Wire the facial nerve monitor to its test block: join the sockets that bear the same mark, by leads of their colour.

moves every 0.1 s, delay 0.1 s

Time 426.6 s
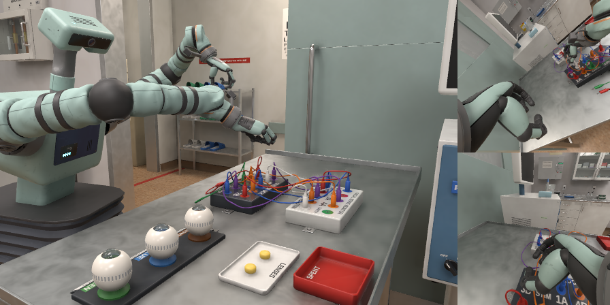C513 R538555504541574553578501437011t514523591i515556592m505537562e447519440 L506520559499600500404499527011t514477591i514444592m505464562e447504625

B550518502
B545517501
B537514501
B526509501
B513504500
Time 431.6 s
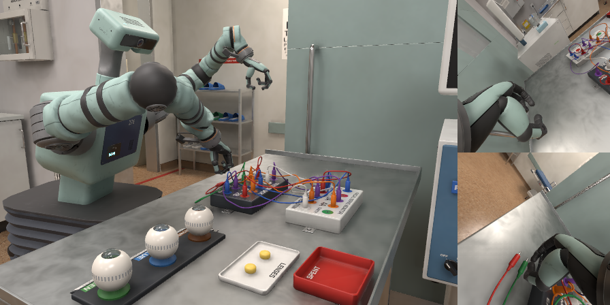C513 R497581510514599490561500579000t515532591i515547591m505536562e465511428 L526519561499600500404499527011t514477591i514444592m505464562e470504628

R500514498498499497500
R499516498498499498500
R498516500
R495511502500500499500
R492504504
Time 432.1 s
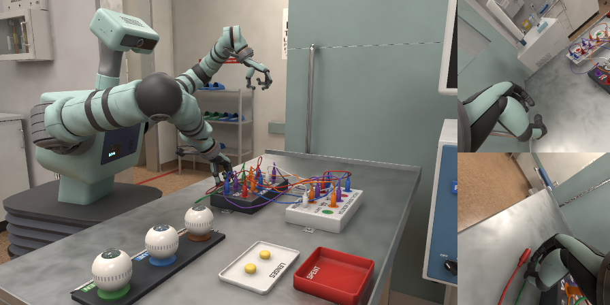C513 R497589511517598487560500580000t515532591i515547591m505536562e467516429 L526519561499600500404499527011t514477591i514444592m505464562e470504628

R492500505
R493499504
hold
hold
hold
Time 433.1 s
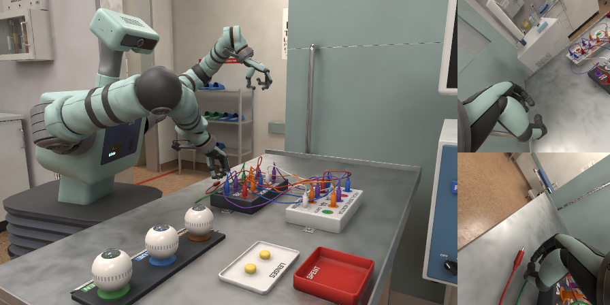C513 R495578511516598487562500579000t515530591i515549591m505536562e465510430 L526519561499600500404499527011t514477591i514444592m505464562e470504628

R498457482501510501500
R496454477501513501500
R496452473501515501500t500498500
R497452472501516501500
R497454471501517502500
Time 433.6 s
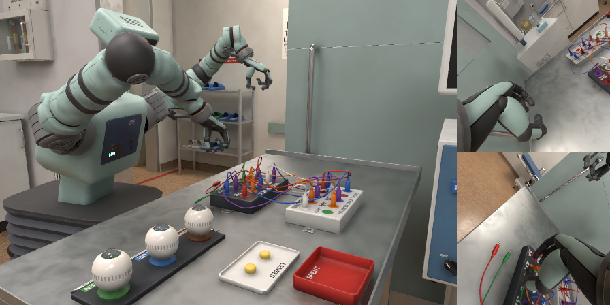C513 R493555499512598486578499562010t514523590i515556592m505536562e452495421 L526519561499600500404499527011t514477591i514444592m505464562e470504628

R496460469501518502500
R496465467501518501500
R497471466501519501500
R497476466502519501500
R497480467502519501500
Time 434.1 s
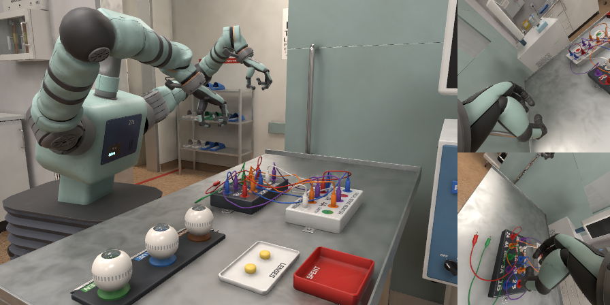C513 R491538482505599487595500532010t514523590i515556592m505536562e437488412 L526519561499600500404499527011t514477591i514444592m505464562e470504628

R496482467501519501500
R496484466501519500500
R496485466501519500500
R496486467501519500500
R497487467501519500500
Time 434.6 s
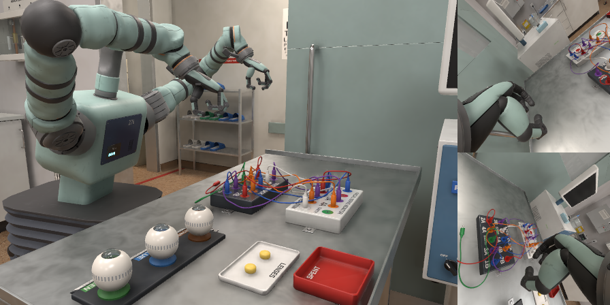C513 R489530464500600490600500497010t514523590i515556592m505536562e426486405 L526519561499600500404499527011t514477591i514444592m505464562e470504628

R497488467501519500500
R496489466502519500500
R496490466502519499500
R496490467501519499500
R496491467501519499500
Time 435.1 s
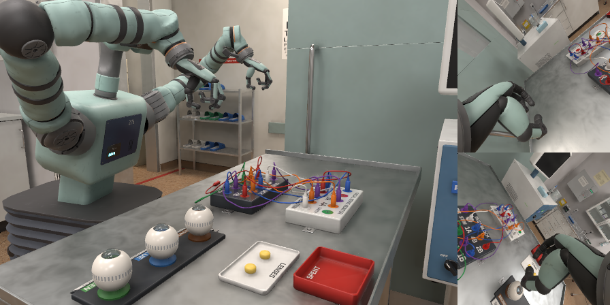C513 R487524444498600495591500459010t514523590i515556592m505536562e417487401 L526519561499600500404499527011t514477591i514444592m505464562e470504628

R496491467501518499500
R496492467501518499500
R496492467501519499500
R496493468500519499500
R496493469500518499500
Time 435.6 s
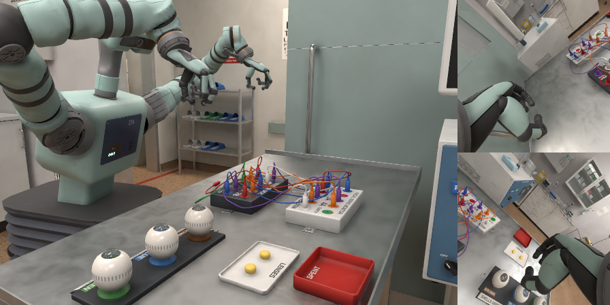C513 R485520426499600499571500430010t514523590i515556592m505536562e411489398 L526519561499600500404499527011t514477591i514444592m505464562e470504628

R496494472500516499500
R496495477500513499500
R497496484500509499500
R498497489500506499500
R498498495500504500500
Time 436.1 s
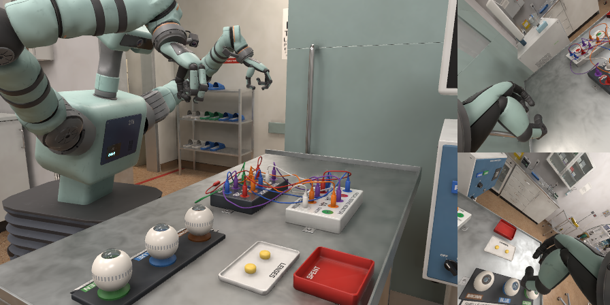C513 R484519416500600500556500417010t514523590i515556592m505536562e408490397 L526519561499600500404499527011t514477591i514444592m505464562e470504628

R499498499
hold
R499499500
hold
hold
B499501497
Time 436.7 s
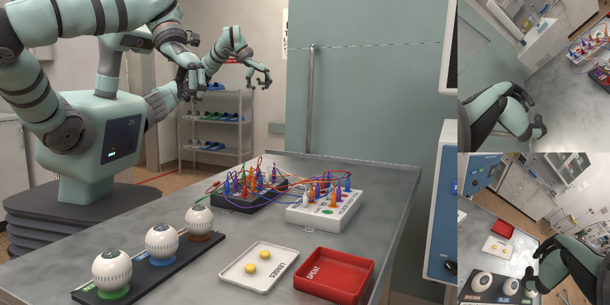C513 R484519416500600500556500417010t514523590i515556592m505536562e408490397 L526519561499600500404499527011t514477591i514444592m505464562e470504627

B496506490
B492512479
B488519468
B485525458
B482530448
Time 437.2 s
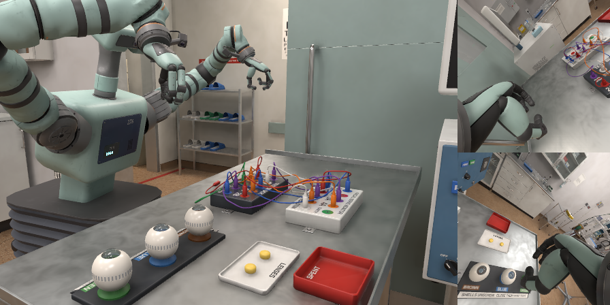C513 R471519416500600500547500412010t514523590i515556592m505536562e394490405 L526519556499600500407499536011t514477591i514444592m505464562e477504629

B479534440
B476538434
B475541429
B474544425
B474545423
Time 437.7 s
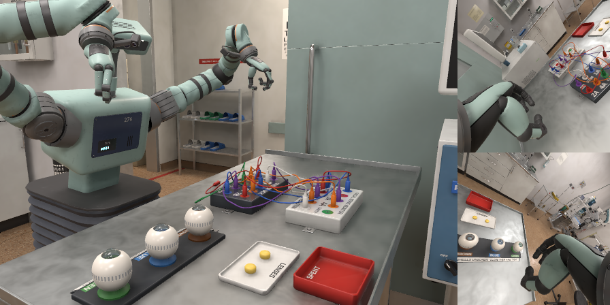C513 R432519425500600500520500402010t514523590i515556592m505536562e359490433 L526519544499600500421499561011t514477591i514444592m505464562e497504627

B474545423
B474544425
B475542428
B477539433
B479535439
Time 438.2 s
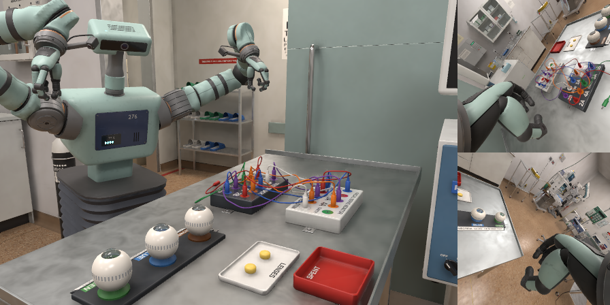C513 R400518444500600500493500400010t514523590i515556592m505536562e331490472 L522519532499600500441499581011t514477591i514444592m505464562e518504619

B481530447
B484525456
B487520466
B491513476
B496507487
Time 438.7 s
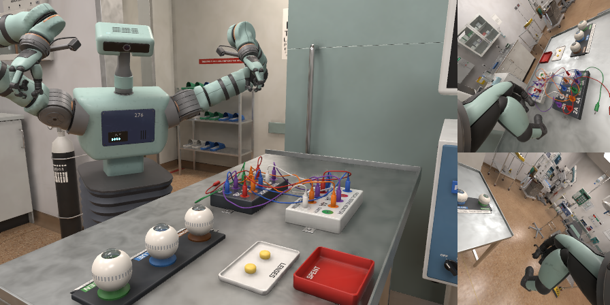C513 R387518456500600500480500402010t514523590i515556592m505536562e320490496 L520519527499600500452499588011t514477591i514444592m505464562e527504613

hold
hold
hold
hold
hold
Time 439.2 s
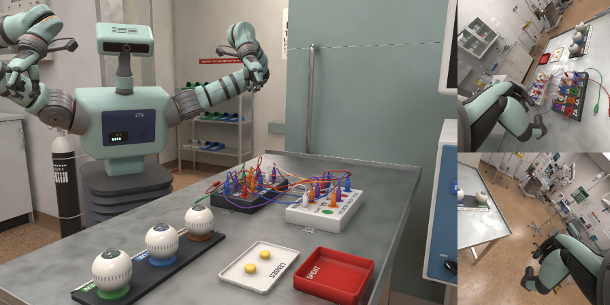C513 R386519455500600500479500402010t514523590i515556592m505536562e319490497 L519519526499600500452499588011t514477591i514444592m505464562e528504613

hold
hold
hold
hold
hold
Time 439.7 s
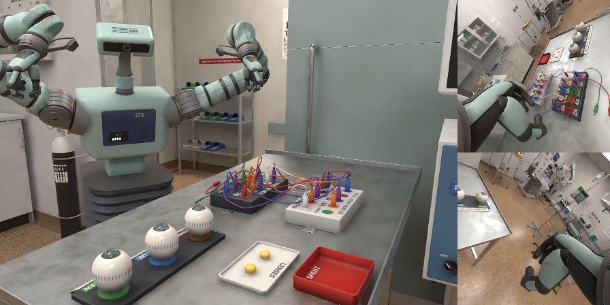C513 R386519455500600500479500402010t514523590i515556592m505536562e319490497 L519519526499600500452499588011t514477591i514444592m505464562e528504613

L496505500501498498500
L492512498502495495500
L487519495504493493500
L484524493506491492500
L482527492507489491500
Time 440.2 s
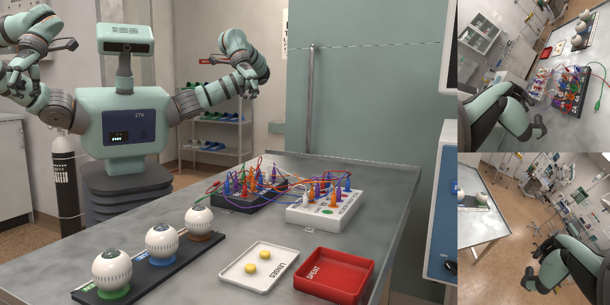C513 R386519456500600500479500402010t514523590i515556592m505536562e319490497 L515527524509599507444499583011t514477591i514444592m505464562e528503606

L480529491507488490500
L479528491508488490500
L478527491509489491500
L478527490509489492500
L478528490509488492500
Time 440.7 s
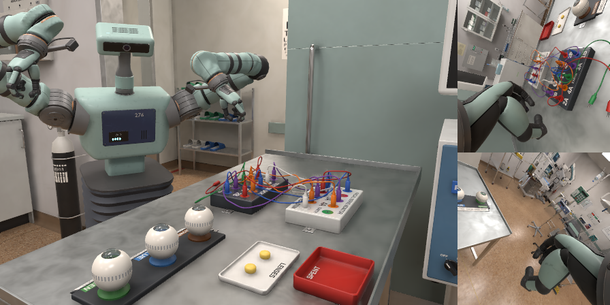C513 R386519456500600500479500402010t514523590i515556592m505536562e319490497 L504544519523594526427499568011t514477591i514444592m505464562e523497583

L478532490509488492500
L479536491509489492500
L482541492508490494500
L485544493507491496500
L489540495505494497500e484520465
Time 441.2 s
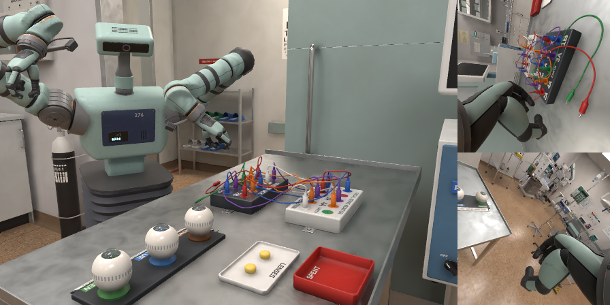C513 R386519455500600500479500402010t514523590i515556592m505536562e319490497 L493568514528583548414500550011t514477591i514444592m505464562e508496556

L493532498503496498500e492521476
L495523500502498499500
L497516501501499500500
L499507501500499500500
L500501501
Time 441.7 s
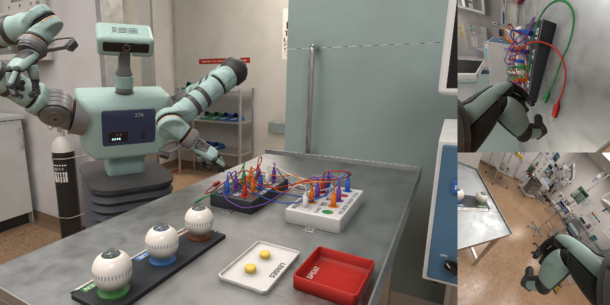C513 R386519455500600500479500402010t514523590i515556592m505536562e319490497 L491577514528581551412500547011t514477591i514444592m505464562e504503548

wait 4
L501498501
hold
L501499501
hold
hold
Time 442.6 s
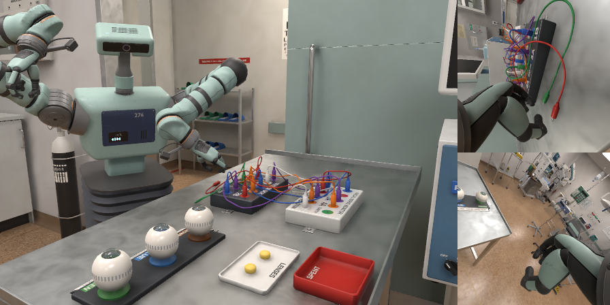C513 R386519455500600500479500402010t514523590i515556592m505536562e319490497 L491578514528581551412500547011t514477591i514444592m505464562e504503548

hold
L500501502503499499500
L500505503506499497500
L500511503508498496500
L500515503510497495500e481507482
L500517503509497496500
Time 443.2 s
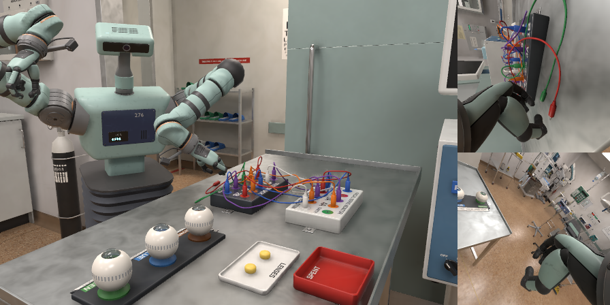C513 R386519455500600500479500402010t514523590i515556592m505536562e319490497 L492581515530574560411500545011t514477591i514444592m505464562e498505542

L500516503507498497500
L500513503504499498500
L500509502
L500504502500500500500
hold
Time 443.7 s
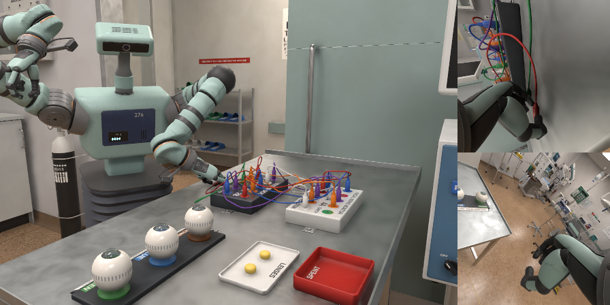C513 R386519456500600500479500402010t514523590i515556592m505536562e319489497 L491589515531567567409500542010t514477590i514444592m505464562e494509538

Lt501498499i501503499
Lt501493497i501507497m500500498
Lt502488496i502511495m500500497
Lt502489496i502511496
Lt502488495i502511495m500500497
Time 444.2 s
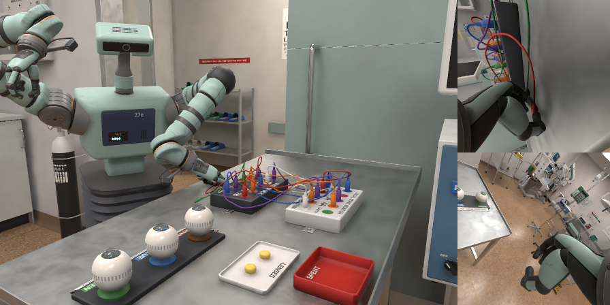C513 R386519455500600500479500402010t514523590i515556592m505536562e319489497 L491589516531567567409500542001t515471588i515450589m505464560e494509538

Lt502486493i503513493
Lt502485492i503514492m500500497
Li503515491
Lt502484491i503516491m500500497
hold
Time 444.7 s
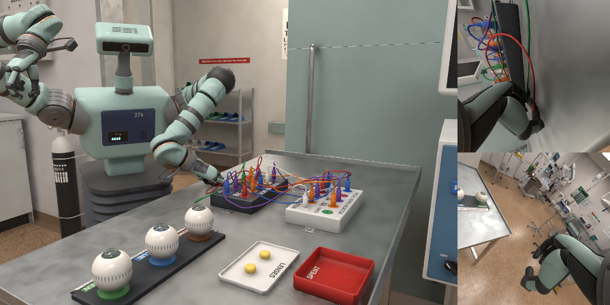C513 R386519455500600500479500402010t514523590i515556592m505536562e319489497 L491589515531567567409500542000t515470589i516450590m505464556e494509538

hold
L503490501497500502500m500499499
L505478500493500503500
L511469497489499504500t502488493i502513492m500499499
L517464494487499506500m500499499e526484528
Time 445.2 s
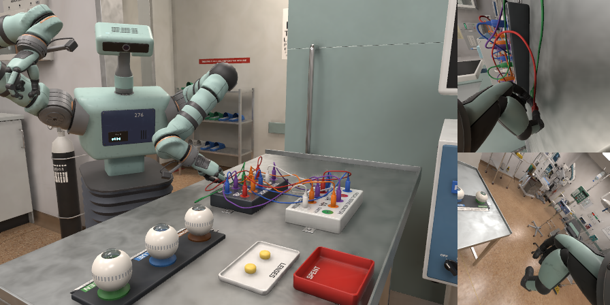C513 R386519455500600500479500402010t514523590i515556592m505536562e319489497 L493583515529573562409500542001t514470590i516450591m505463554e499503544

L524463490485499507500t503486492i503514491e531489533
L530464487483499507500t503484490i504516489e532495535
L533466485483499507500t502486491i503514491
L535469485483499507500t501485490i503515490
L537473484483499507500t501484490
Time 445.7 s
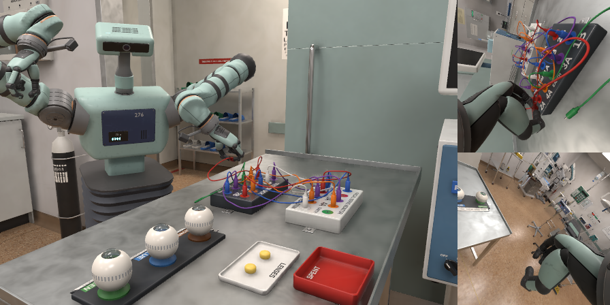C513 R386519455500600500479500402010t514523590i515556592m505536562e319489497 L507564506516591538408499540001t516470590i515450591m505462553e516500563

L538475482482499507500t502482489i504517489
L540478481482499507500i503517489
L541482481482499506500
L541486480482499506500
L542488479482499506500
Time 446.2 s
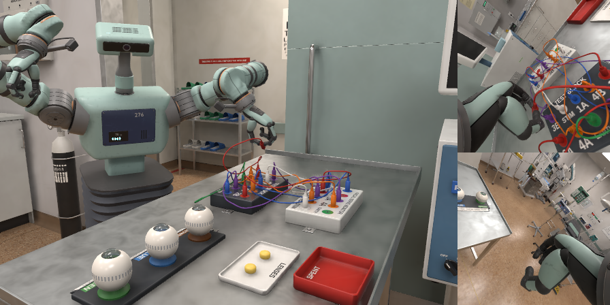C513 R386519456500600500479500402010t514523590i515556592m505536562e319489497 L531552493501600503407499538001t515470590i515450591m505462553e525507575

L544491479482499506500
L544494478481499506500
L545497477481499506500
L545501477482499506500
L544505477481499506500
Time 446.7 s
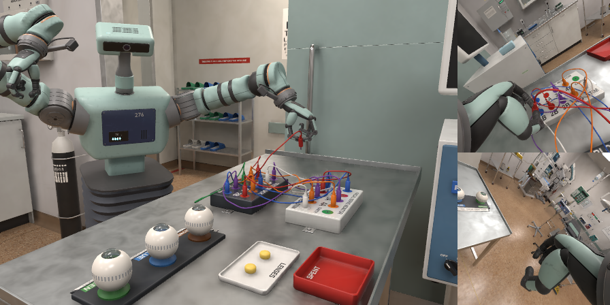C513 R386519456500600500479500402010t514523590i515556592m505536562e319489497 L554550481489596473407500536001t515470590i515450591m505462553e528516576

L542509477481499506500
L540517478481499506500
L535525480481499506500
L526530486484499505500
L515531492489499503500
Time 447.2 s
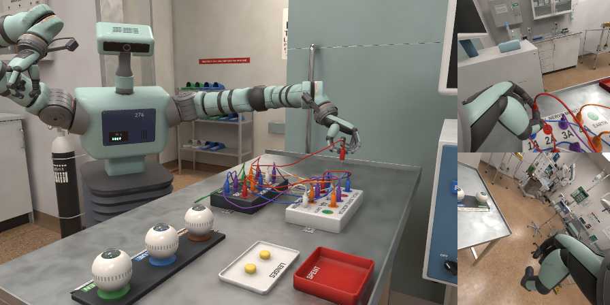C513 R386519456500600500479500402010t514523590i515556592m505536562e319490497 L576558468479580444406500535001t515470590i515450591m505462553e527530567

L506525496493499502500
L500518499495499501500t502484490i504516489
L498509501t501488494i503512493m500500499
Lt501491496i502509496
hold
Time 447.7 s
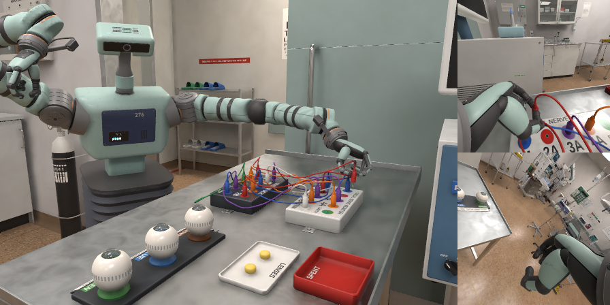C513 R386518456500600500479500402010t514523590i515556592m505536562e319489497 L579568466478573436406500534001t515470590i515451591m505462552e527537566

hold
hold
hold
L496498501
hold
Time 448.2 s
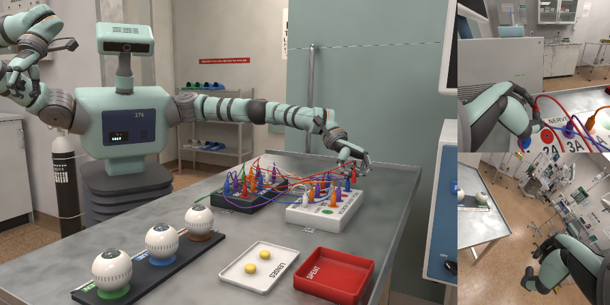C513 R386519456500600500479500402010t514523590i515556592m505536562e319489497 L579569466477573436406500533001t515470590i516451592m505462552e527537566

hold
L498498502
hold
hold
L496499501
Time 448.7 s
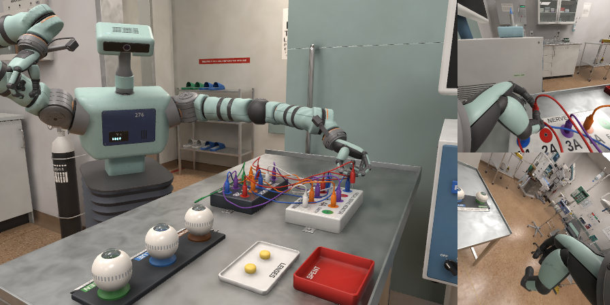C513 R386519456500600500479500402010t514523590i515556592m505536562e319489497 L578569466477573436406500534001t515470590i516451592m505462552e527536566

L494501501501500499500
L492502501502501498500
L491501500502500498500
L489502500e501496500
L488503500500500499500
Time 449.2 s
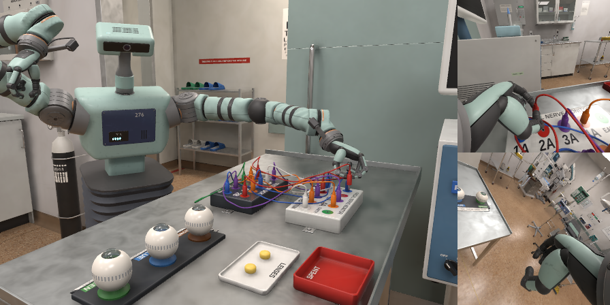C513 R386519456500600500479500402010t514523590i515556592m505536562e319490497 L575571466479575438406502533001t515470590i516451592m505462552e528535568

L490503500
L493503500
L496503501
L498504501
L499504501
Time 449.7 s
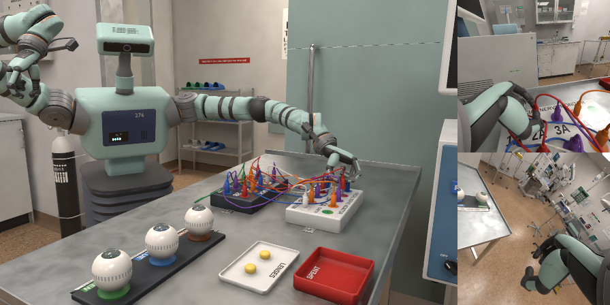C513 R386519456500600500479500402010t514523590i515556592m505536562e319490497 L572573465480576438406502534001t515470590i516451592m505462552e528535569

L499504501t501490495i501510495m500500501
Lt502488494i501512493
L498501501t502487493i501514492
Lt502485491i501515490
Lt502483490i500516489
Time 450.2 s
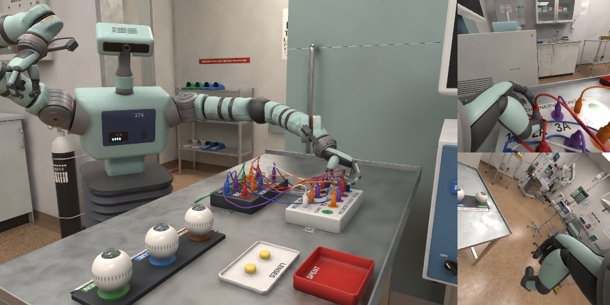C513 R386519456500600500479500402010t514523590i515556592m505536562e319490497 L572574465480575438406502534001t514470590i518451592m505462552e528536569

Lt503482489i502518488
L499501501t504477484i504522483
L499502500t505476482i505523481
L499503499
hold
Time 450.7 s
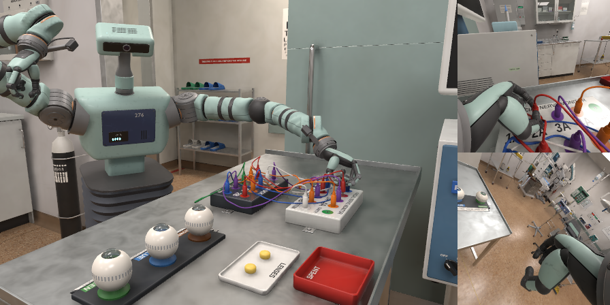C513 R386519456500600500479500402010t514523590i515556592m505536562e319490497 L572574465480575438406503534001t514469590i516450592m505462553e528536568

hold
L500504500
L500505499
L499506499
L499506500
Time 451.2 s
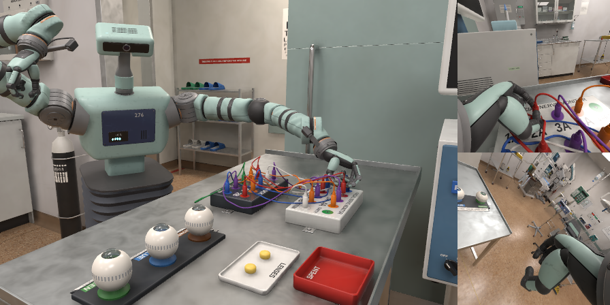C513 R386519456500600500479500402010t514523590i515556592m505536562e319490497 L573575465480575437406503534001t515469590i516450592m505462553e528537567

L499507501
L499509500
L499510500
L499511500
hold
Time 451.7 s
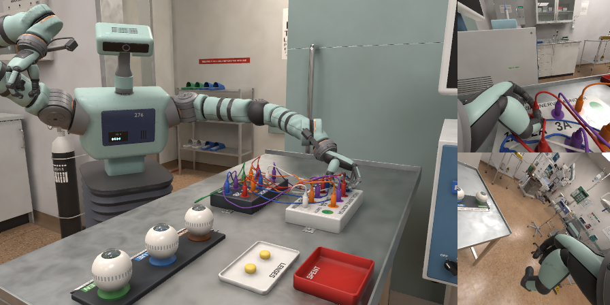C513 R386519456500600500479500402010t514523590i515556592m505536562e319490497 L573577465480575437406503534001t517470590i515451592m505462552e528538567

hold
hold
L498505501
L498506501
L498507501
